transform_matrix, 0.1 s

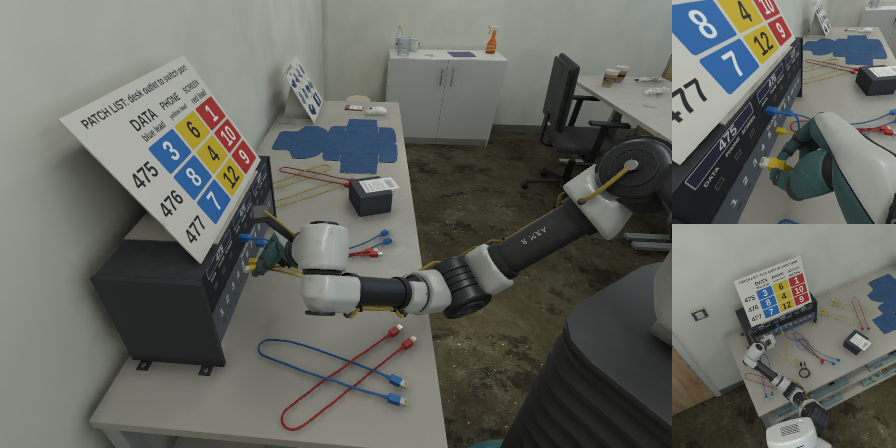R 515 -525 190, 55 -34 -77, -53 -85 0, 2, tips 16 36 124, 16 59 125, 6 45 63, -10 43 56, -22 42 51. Base. Camera 647 26 683, -39 -71 -58, -87 48 0
matrix: 0.648 -0.529 0.548 0.515 -0.406 -0.849 -0.338 -0.525 0.644 -0.003 -0.765 0.190; gripper: 0.002; thumb: 0.016 0.036 0.124; index: 0.016 0.059 0.125; middle: 0.006 0.045 0.063; ring: -0.010 0.043 0.056; little: -0.022 0.042 0.051
base: 0.000 0.000 0.000

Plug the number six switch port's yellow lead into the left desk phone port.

matrix: 0.635 -0.565 0.527 0.531 -0.431 -0.825 -0.366 -0.538 0.641 0.005 -0.767 0.183; gripper: 0.000; thumb: 0.017 0.045 0.121; index: 0.018 0.049 0.122; ring: -0.010 0.044 0.056; little: -0.021 0.042 0.051
